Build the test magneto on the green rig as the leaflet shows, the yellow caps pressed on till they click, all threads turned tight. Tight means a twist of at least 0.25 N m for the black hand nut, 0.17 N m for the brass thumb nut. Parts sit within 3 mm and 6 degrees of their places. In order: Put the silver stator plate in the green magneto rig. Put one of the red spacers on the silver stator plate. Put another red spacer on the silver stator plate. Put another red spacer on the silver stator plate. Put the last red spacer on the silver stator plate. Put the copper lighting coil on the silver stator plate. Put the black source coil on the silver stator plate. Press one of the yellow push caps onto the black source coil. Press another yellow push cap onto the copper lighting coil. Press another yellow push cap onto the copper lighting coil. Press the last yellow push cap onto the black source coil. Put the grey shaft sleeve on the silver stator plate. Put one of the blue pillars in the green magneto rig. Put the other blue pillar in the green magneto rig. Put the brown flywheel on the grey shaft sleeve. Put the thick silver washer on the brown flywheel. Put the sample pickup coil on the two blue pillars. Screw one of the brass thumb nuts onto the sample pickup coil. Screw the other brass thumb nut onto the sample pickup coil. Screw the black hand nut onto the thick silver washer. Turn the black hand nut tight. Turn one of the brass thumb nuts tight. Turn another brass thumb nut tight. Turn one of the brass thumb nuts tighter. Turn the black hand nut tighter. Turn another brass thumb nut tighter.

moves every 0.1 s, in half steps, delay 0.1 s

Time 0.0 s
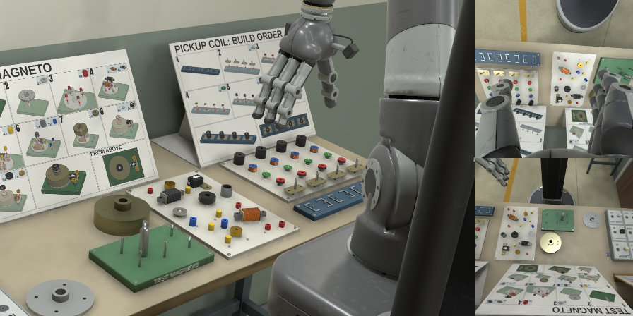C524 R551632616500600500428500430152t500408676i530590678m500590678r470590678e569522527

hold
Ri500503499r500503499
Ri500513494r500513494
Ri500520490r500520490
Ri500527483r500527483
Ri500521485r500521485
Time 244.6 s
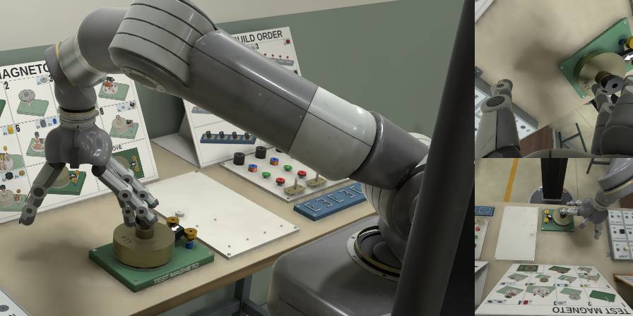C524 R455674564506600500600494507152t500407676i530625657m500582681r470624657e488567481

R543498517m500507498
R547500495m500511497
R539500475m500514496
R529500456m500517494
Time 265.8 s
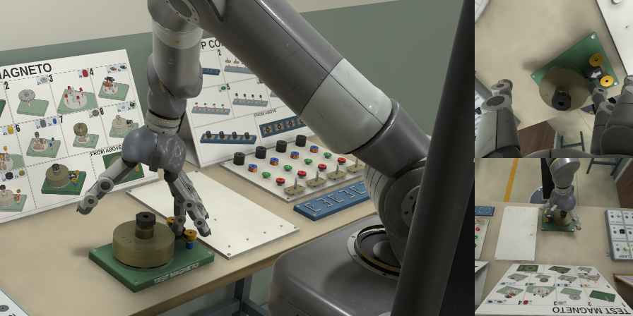C524 R478676569483598498598518510151t500407676i530625657m500582681r470624657e500549491

Rm500507498
Rm500505498
hold
R502494500500498500500m500502499
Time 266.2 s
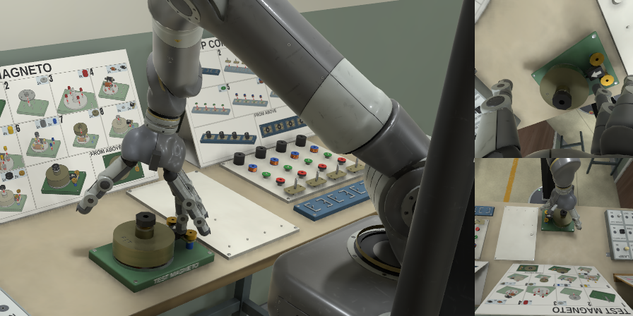C524 R478675569483598498598518510152t500407676i530625657m500589679r470624657e500549491

R504480499500490498500
R511478497501474496500
R518490494501456496500e513484514
R524502494501440494500
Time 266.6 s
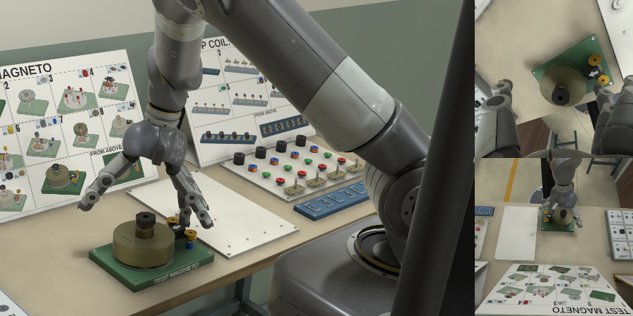C524 R479672568484599497596516524152t500407676i530625657m500590678r470624657e503546492

R529506493502430492500
R531504491504426493500
R531506489506424493500
R530506487505424495500
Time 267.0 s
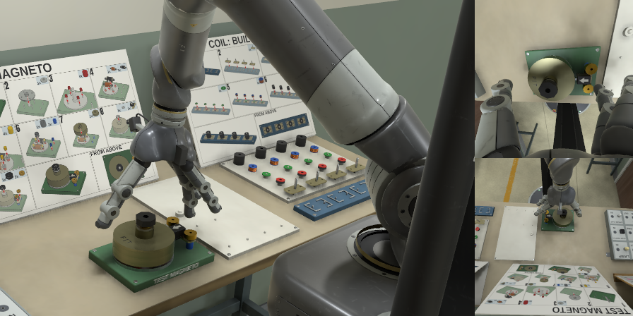C524 R486673567492599493570510570152t500407676i530625657m500590678r470624657e507541497

R530506487505426495500
R531506489507426496500
R531504489507424498500e526478502
R533504490509424498500
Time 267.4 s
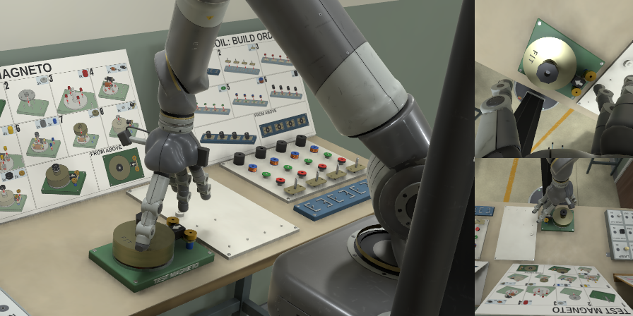C524 R493675564499600496520504598152t500407676i530625657m500590678r470624657e514536499

R532506487508426500500
R530506489506430499500
R529508491506438501500
R520514493506452501500
